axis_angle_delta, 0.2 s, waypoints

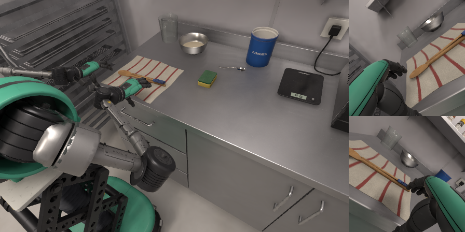R 443 -67 290, 43 -1 -90, 90 -1 43, 94, tips 15 -9 124, 21 100 125, 4 101 125, -12 102 122, -28 99 105. L 453 161 295, 44 0 -90, -90 0 -44, 93, tips 15 6 124, 21 -102 125, 4 -103 125, -13 -103 122, -28 -102 103. Base. Camera -8 -597 885, 53 40 -75, 54 -84 -7

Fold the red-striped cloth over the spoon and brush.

right position: 0.0 0.1 -0.9; gripper: 7.1; thumb: 0.0 1.4 0.0; index: 0.0 -1.1 0.0; middle: 0.0 -1.2 0.0; ring: 0.0 -1.1 0.0; little: 0.0 -1.1 0.4
left position: -0.2 -0.1 -0.9; gripper: 7.0; thumb: 0.0 -1.3 0.0; index: 0.0 1.2 0.0; middle: 0.0 1.2 0.0; ring: 0.0 1.2 0.0; little: 0.0 0.5 0.3
base: 0.0 0.0 0.0
